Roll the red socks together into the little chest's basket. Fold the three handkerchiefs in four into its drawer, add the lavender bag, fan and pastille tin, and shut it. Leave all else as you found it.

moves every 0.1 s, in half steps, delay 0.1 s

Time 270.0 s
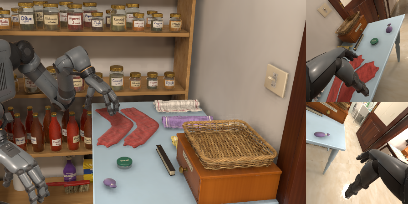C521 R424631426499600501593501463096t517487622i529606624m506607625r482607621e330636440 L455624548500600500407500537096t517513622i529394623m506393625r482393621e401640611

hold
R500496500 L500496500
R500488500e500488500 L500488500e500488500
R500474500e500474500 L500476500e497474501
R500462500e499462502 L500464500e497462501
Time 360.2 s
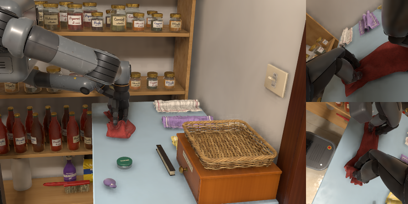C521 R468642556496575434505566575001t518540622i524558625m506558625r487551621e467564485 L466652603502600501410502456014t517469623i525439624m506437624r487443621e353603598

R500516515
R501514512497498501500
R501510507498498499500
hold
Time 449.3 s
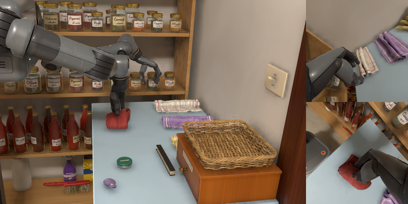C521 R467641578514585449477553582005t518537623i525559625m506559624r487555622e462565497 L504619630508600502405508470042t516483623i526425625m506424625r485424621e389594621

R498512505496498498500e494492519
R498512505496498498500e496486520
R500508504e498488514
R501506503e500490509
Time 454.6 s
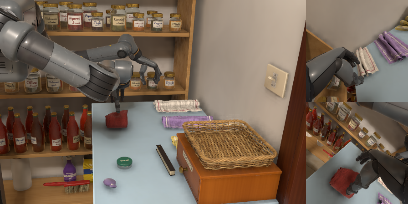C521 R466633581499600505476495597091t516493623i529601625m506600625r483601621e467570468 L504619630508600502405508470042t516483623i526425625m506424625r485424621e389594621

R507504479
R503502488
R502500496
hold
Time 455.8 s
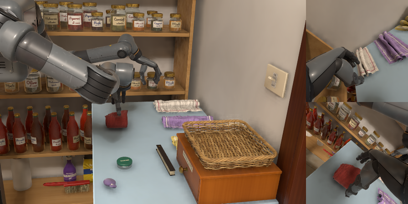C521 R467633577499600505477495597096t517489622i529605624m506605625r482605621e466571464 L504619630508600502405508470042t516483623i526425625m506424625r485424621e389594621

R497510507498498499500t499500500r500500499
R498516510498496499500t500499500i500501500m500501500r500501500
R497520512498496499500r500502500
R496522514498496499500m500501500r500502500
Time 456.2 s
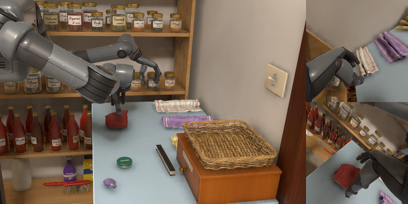C521 R467636578499600504475496597096t517488622i529606624m506605625r482605621e466571466 L504619630508600502405508470042t516483623i526425625m506424625r485424621e389594621

R496522514500496500500t500499500m500501500
R496522509500496500500m500501500
R498524504
R499526502
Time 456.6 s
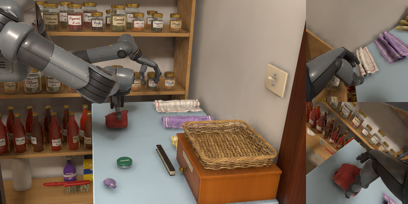C521 R466641581499600504472496596096t517487622i529606624m506606625r482607621e465573470 L504619630508600502405508470042t516483623i526425625m506424625r485424621e389594621

R500526500
R500528500
R500528500
R500526500
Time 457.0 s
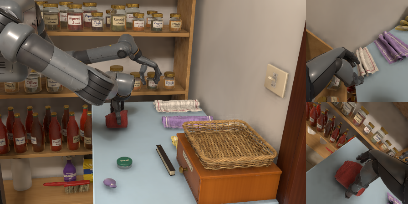C521 R466647581499600504472496596096t517487622i529606624m506607625r482607621e464575472 L504619630508600502405508470042t516483623i526425625m506424625r485424621e389594621

R500524500
R500520500
R500512500
R498506499
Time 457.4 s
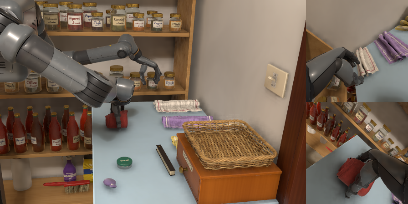C521 R466651581499600504473496596096t517487622i529606624m506607625r482607621e462577473 L504619630508600502405508470042t516483623i526425625m506424625r485424621e389594621

Re504494502
hold
hold
hold
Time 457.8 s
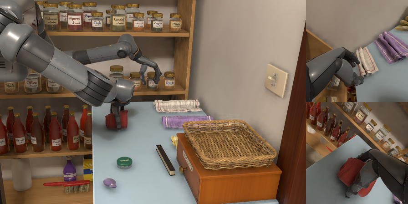C521 R466652581499600504472496596096t517487622i529606624m506607625r482607621e463576473 L504619630508600502405508470042t516483623i526425625m506424625r485424621e389594621

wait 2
Rt500502501i500498501m500498500r500497500
Rt500507502m500499500r501494500
Rt500505502m500498500r500497500
R500498500t500504501i500495501m500498500r500495500
Rt500509502i499491502m500495500r501494500
Rt500501500i500497500m500498500r500497500
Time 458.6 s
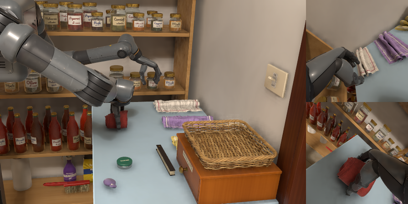C521 R466652581499600504473496596095t517492623i529603625m506605625r482602621e463576473 L504619630508600502405508470042t516483623i526425625m506424625r485424621e389594621

Rt500501500i500499500m500496500r500499500
Rt500503501i500499500m500498500r500498500
Rt500518503i499490502m500494501
Rt501532502i499482502m500491500
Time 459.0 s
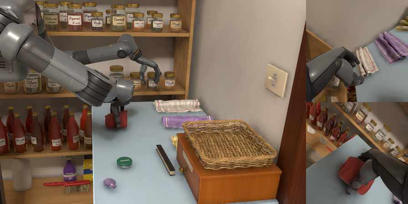C521 R466652581499600504473496596087t517495624i528598625m506600625r483598621e463576473 L504619630508600502405508470042t516483623i526425625m506424625r485424621e389594621

Rt501530500i499484501
Rt501522498i499488499m500493499r500498500
Rt501512497i500492499m500494500r500496500
Rt502521490i498477494m500476498r501491500
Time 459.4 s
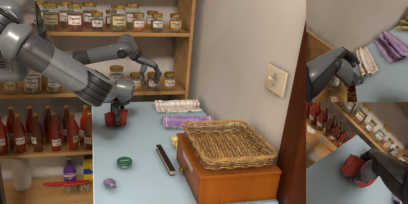C521 R466652581499600504473496596043t518527626i527580627m506592625r483596621e463576473 L504619630508600502405508470042t516483623i526425625m506424625r485424621e389594621

Rt501520490i498475494m500473497r501490500
Rt500504497i499489498m500485499r501494500
Rt499478503i501513501m500509501r500501500
Rt499467503i502524501m500518501r500504500
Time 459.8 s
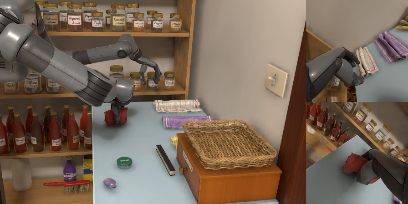C521 R466652581499600504473496596012t518538620i525564624m506569623r484586621e463576473 L504619630508600502405508470042t516483623i526425625m506424625r485424621e389594621

Rt499467501i502525500m500519500
Rt499480500i501515500m500511500
Rt500493500i500505500
hold
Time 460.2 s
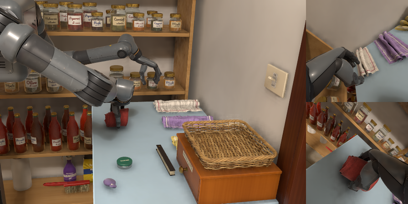C521 R466652581499600504473496596068t517504623i527590625m506589624r484589621e463576473 L504619630508600502405508470042t516483623i526425625m506424625r485424621e389594621

Rt500504500i500496500m500497500r500498500
Rt500506500i500498500m500499500r500495500
Rt501517500i499492501m500495500
Rt501528497i499485499m500491499r500495500
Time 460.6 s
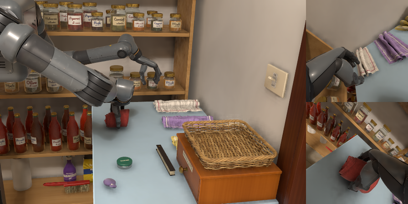C521 R466652581499600504473496596066t517506623i527588625m506588625r484588621e463576473 L504619630508600502405508470042t516483623i526425625m506424625r485424621e389594621

Rt502530495i499483499m500489499r500496500
Ri499486498m500489499r501492500
Rt501509498i499492499m500491500r501492500
Rt500497501i500499500m500497500r500495500
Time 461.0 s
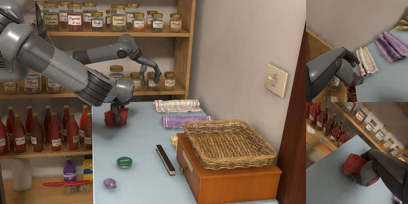C521 R466652581499600504473496596024t518535620i526572624m506578624r484581621e463576473 L504619630508600502405508470042t516483623i526425625m506424625r485424621e389594621

Rt499485503i501506500m500503500r500501500
Rt499479503i501510501m500507501r500505500
Rt499480502i501509501m500506501
Rt499488501
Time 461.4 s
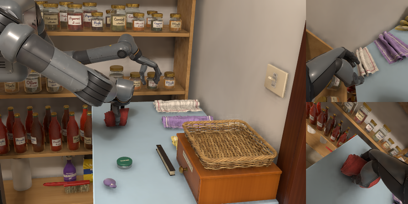C521 R466652581499600504472496596037t518523623i526576624m506578624r485579621e463576473 L504619630508600502405508470042t516483623i526425625m506424625r485424621e389594621

Rt500496500m500501500
hold
Rt500504500i500497500m500497500r500497500
Rt500508500m500498500r501494500
Rt501517498i499492499m500496499
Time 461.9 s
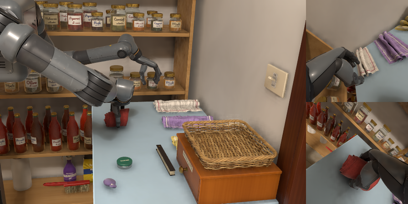C521 R466652581499600504473496596051t517513623i527581625m506581625r484581621e463576473 L504619630508600502405508470042t516483623i526425625m506424625r485424621e389594621

Rt502524495i499487498m500493498r500495500
Rt502523494i499486497m500491498r500496500
Rt501514497i499490498m500492499r501494500
Rt500505500i500495500m500494500r501494500
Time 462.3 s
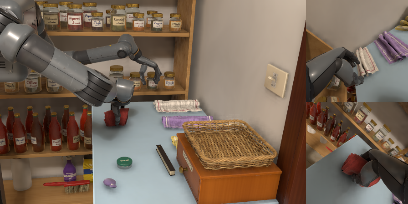C521 R466652581499600504473496596021t518534620i526569623m506574623r485574621e463576473 L504619630508600502405508470042t516483623i526425625m506424625r485424621e389594621

Rt500500501i500498500r500495500
Rt500502500i500496500m500496500r500495500
Rm500496500r500496500
Rt500506499i500495499m500496500
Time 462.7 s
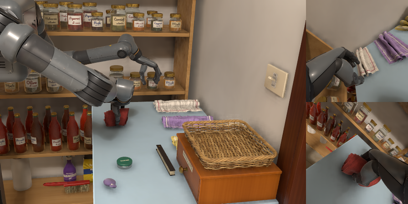C521 R466652581499600504472496596019t518534621i525568624m506570624r486568621e463576473 L504619630508600502405508470042t516483623i526425625m506424625r485424621e389594621

Rt501515495i499490497m500493498r500497500
Rm500494498
Rt501512496i499491498r500498500
Rt501509498i499493499m500496499r500498500
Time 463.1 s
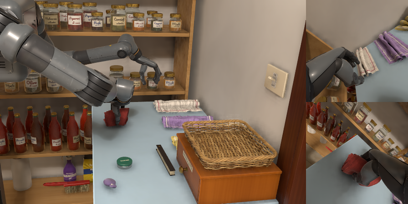C521 R466652581499600504473496596014t517536621i525566623m506567624r486564621e463576473 L504619630508600502405508470042t516483623i526425625m506424625r485424621e389594621

R500500500t501507498i500494499
Rt501506499i500495499r500498500
Rt501503499i500496499
Rt500501500i500498500m500497500
Rt500500501i500499500m500498500
Rt500499500m500499500r500499500
Rt500499500i500499500r500498500
hold
R501496498
R502490496t500501500
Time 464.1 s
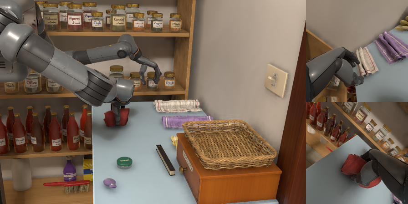C521 R466652581499600504473496596020t517530623i525567625m506567624r486561621e463576473 L504619630508600502405508470042t516483623i526425625m506424625r485424621e389594621

R502482495i500499500m500499500
R502474495t500501500
R503470493t500501500
R503466493
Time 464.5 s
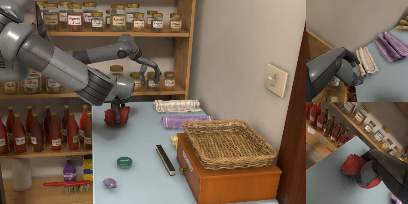C521 R466648580499600504473496596021t517529623i525567625m506567625r486561621e464575471 L504619630508600502405508470042t516483623i526425625m506424625r485424621e389594621

R504464491
R504462491
R504462491t500501500
R504464491
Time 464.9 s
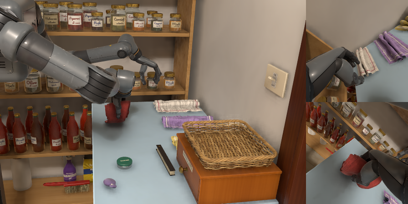C521 R467641578499600504473496596021t517529623i525567625m506567625r486561621e466572468 L504619630508600502405508470042t516483623i526425625m506424625r485424621e389594621

R503470493
R502478495
R500484496
hold
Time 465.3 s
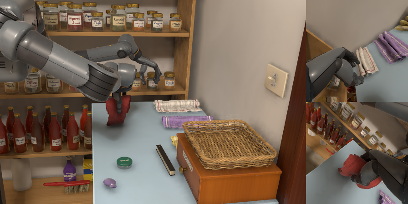C521 R468634577499600504473496596022t517528624i525566625m506566625r486561621e467569466 L504619630508600502405508470042t516483623i526425625m506424625r485424621e389594621

hold
R500500500
hold
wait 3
R504488495500502500500
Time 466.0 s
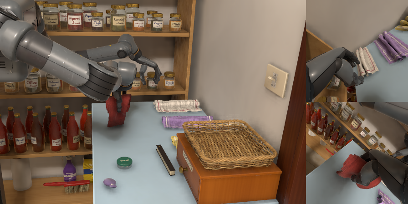C521 R468633576499600504473496596022t517528624i525566625m506566625r486561621e467569465 L504619630508600502405508470042t516483623i526425625m506424625r485424621e389594621

R509478489500508500500
R515468481500512500500
R520462474500514500500
R527456468502518501500
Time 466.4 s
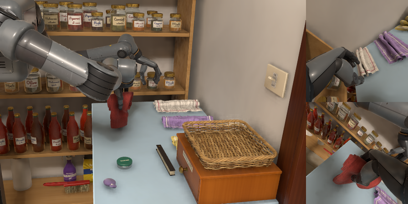C521 R471628573500600504479496598022t517528624i525566625m506566625r486561621e468568462 L504619630508600502405508470042t516483623i526425625m506424625r485424621e389594621

R529454465502520501500
R532452462500522500500
R537452457500522500500
R542452455502524501500
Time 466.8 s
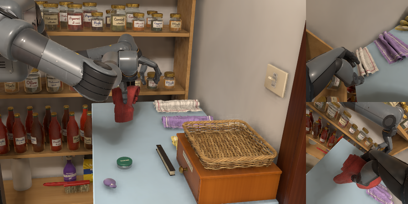C521 R477618566500600504494496600022t517528624i525566625m506566625r486561621e468564453 L504619630508600502405508470042t516483623i526425625m506424625r485424621e389594621

R542456455502524501500e496476455
R543462453500524500500
R545466454500524500500
R546472450502524501500
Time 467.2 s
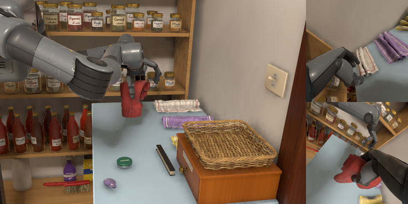C521 R487609556501600505512495599022t517528624i525566625m506566625r486561621e467560442 L504619630508600502405508470042t516483623i526425625m506424625r485424621e389594621

R555474446502524501500
R562476440500526500500
R569476434501528498500
R572476431501528498500
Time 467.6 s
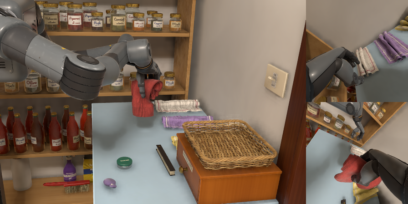C521 R499604544502600506531494595022t517528624i525566625m506566625r486561621e464556433 L504619630508600502405508470042t516483623i526425625m506424625r485424621e389594621

R576476427503528499500
R579478426503528499500
R581482427501528498500e486478472
R579486430500528500500e491480481
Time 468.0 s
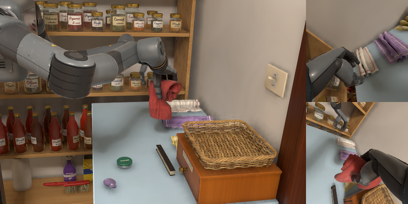C521 R516599528504600507550492586022t517528624i525566625m506566625r486561621e460553425 L504619630508600502405509470042t516483623i526425625m506424625r485424621e389594621

R581486431500530500500e493486486
R579490437501528498500e495492491
R574496441501528498500
R574502443503528497500
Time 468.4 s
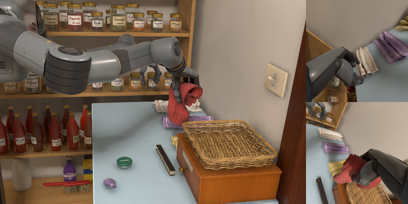C521 R533597514506600506567492574022t517528624i525566625m506566625r486561621e458549422 L504619630508600502405508470042t516483623i526425625m506424625r485424621e389594621

R575506444502528496500
R577512445502530496500
R578514447502530496500
R575520450502528496500
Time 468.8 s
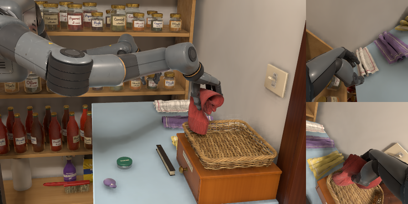C521 R550599502509599506582489557022t517528624i525566625m506566625r486561621e459551423 L504619630508600502405509470042t516483623i526425625m506424625r485424621e389594621

R571518453502526496500
R562518460502524496500
R552516466502520496500
R533512480499514497500
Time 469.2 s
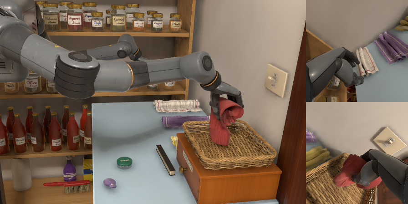C521 R563602493511599506590487542022t517528624i525566625m506566625r486561621e462554428 L504619630508600502405508470042t516483623i526425625m506424625r485424621e389594621

R518506488499508497500
R506502496
hold
R500500500
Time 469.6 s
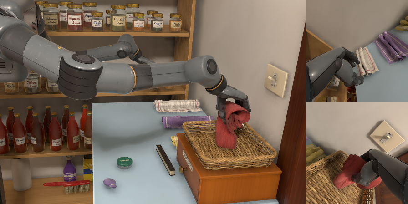C521 R568604490513599505592486536022t517528624i525566625m506566625r486561621e463555431 L504619630508600502405508470042t516483623i526425625m506424625r485424621e389594621

hold
hold
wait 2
R502494501502502496500
R505490502503502493500
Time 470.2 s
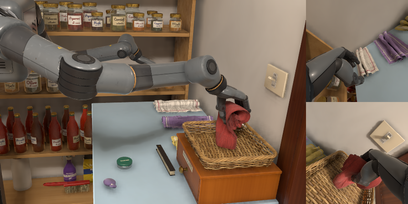C521 R568604490513599505592486536022t517528624i525566625m506566625r486561621e463555431 L504619630508600502405508470042t516483623i526425625m506424625r485424621e389594621

R509490504504502491500
R510490502505502489500e497502497
R512488503504502486500e495504496
R512488503504502486500e495510498
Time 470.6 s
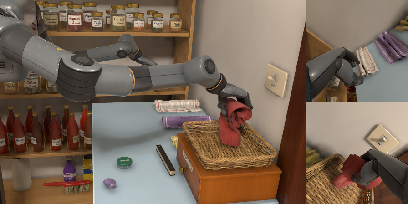C521 R571602490521597508591478534022t517528624i525566625m506566625r486561621e462556430 L504619630508600502405508470042t516483623i526425625m506424625r485424621e389594621

R508490506506502487500e495512498
R507492503506502487500
R505494502504502491500
R504496502503500493500
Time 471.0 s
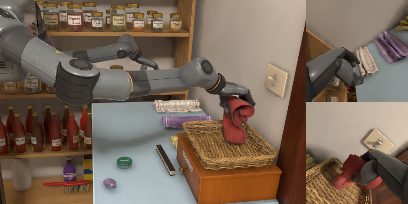C521 R573600491530595511589468531022t517528624i525566625m506566625r486561621e461558430 L504619630508600502405508470042t516483623i526425625m506424625r485424621e389594621

R502502501
R498512499
R496518498501500498500
R495524498
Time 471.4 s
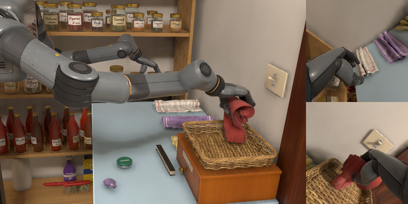C521 R573601491533594512589465531022t517528624i525566625m506566625r486561621e460560430 L504619630508600502405508470042t516483623i526425625m506424625r485424621e389594621

R495526498
R493526497
R491522496
R488520497499500502500
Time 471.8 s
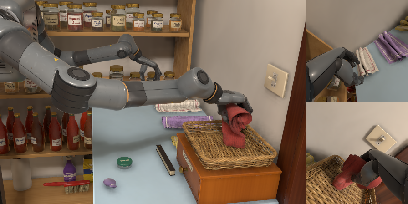C521 R572607491533594512588465531022t517528624i525566625m506566625r486561621e459563430 L504619630508600502405508470042t516483623i526425625m506424625r485424621e389594621

R485516495498500505500
R482516492497500507500
R481514494496500509500
R481514494496500509500
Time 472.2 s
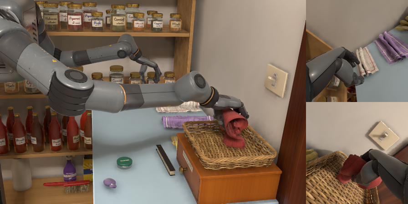C521 R568610490530595510590469531022t517528624i525566625m506566625r486561621e458564428 L504619630508600502405508470042t516483623i526425625m506424625r485424621e389594621

R485510495497500507500
R487508494498500505500
R493504497
hold
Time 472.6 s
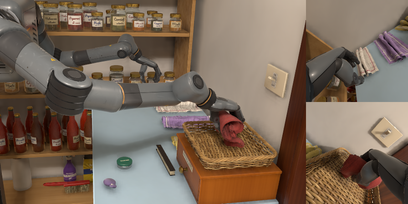C521 R565612488525597508591474532022t517528624i525566625m506566625r486561621e457563426 L504619630508600502405508470042t516483623i526425625m506424625r485424621e389594621

hold
hold
R497504501500500504500
R496512500499502508500
R493516497495502511500
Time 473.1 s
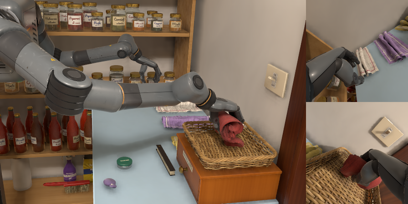C521 R565613488524597508591475532022t517528624i525566625m506566625r486561621e457563426 L504619630508600502405508470042t516483623i526425625m506424625r485424621e389594621

R493520497494500513500
R491522496496500514500
R491524496495500515500
R493520497494500513500
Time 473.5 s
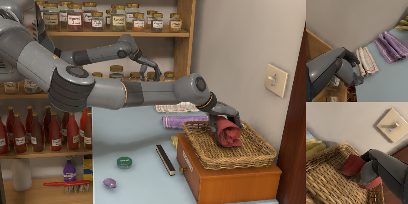C521 R563618488515599505593485532022t517528624i525566625m506566625r486561621e458562428 L504619630508600502405508470042t516483623i526425625m506424625r485424621e389594621

R492518499494500513500
R493516497495500511500
R496508498497500507500
Rt500501500i500501500m500501500r500502500
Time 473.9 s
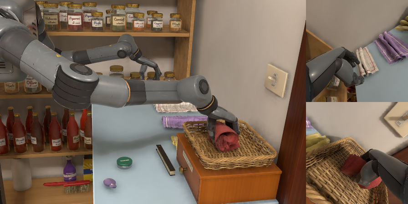C521 R561622487505600501594495533022t517528624i525566625m506566625r486561621e460561430 L504619630508600502405508470042t516483623i526425625m506424625r485424621e389594621

R500500500501500503500t500499500r500505500
Rt500494500i500505500m500505500r499509500
R502500501499500502500t500497500i500501500m500501500r499506500
Rt500492500i501506500m500506500r499509500
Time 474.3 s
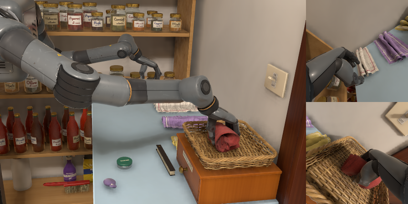C521 R561622487503600501594497533026t516526624i525568625m506568625r486565621e461560431 L504619630508600502405508470042t516483623i526425625m506424625r485424621e389594621

R502498501t500498500i500501500m500501500r500503500
R502498501t500494500i501506500m500506500r499507500
R502498501499500502500t500499500i500501500m500501500r500501500
R502500501t500494500i501506500m500506500r499506500
